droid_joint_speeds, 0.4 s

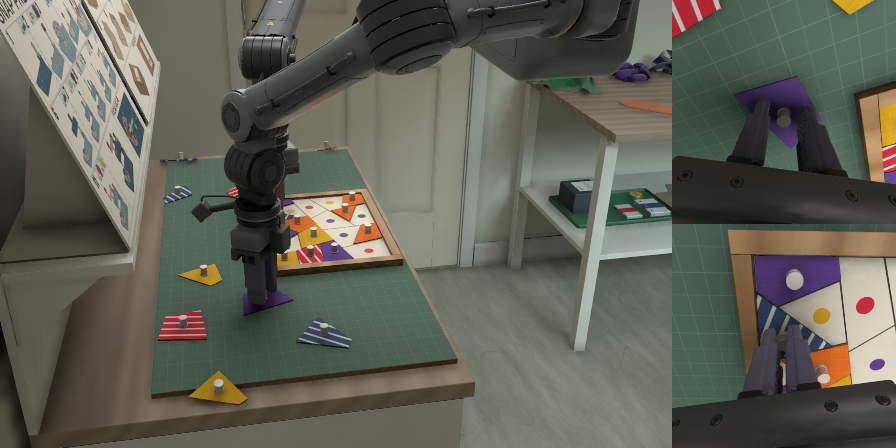R joints 89 14 -114 88 -66 -1 63, 474 -59 888, 0 0 -100, -98 -20 0, 11. L joints 94 30 -125 87 -57 5 -63, 519 223 880, 0 0 -100, -50 -86 0, 29. Torso joints 470. Base. Camera 574 1246 1499, -15 -88 -44, -99 17 -1

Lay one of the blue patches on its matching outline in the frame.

[0.00, 0.00, 0.00, 0.00, 0.00, 0.00, -0.01, 0.77, 0.00, 0.00, 0.00, 0.00, 0.00, 0.00, 0.00, 0.99, 0.000, 0.000, 0.000, 0.000]
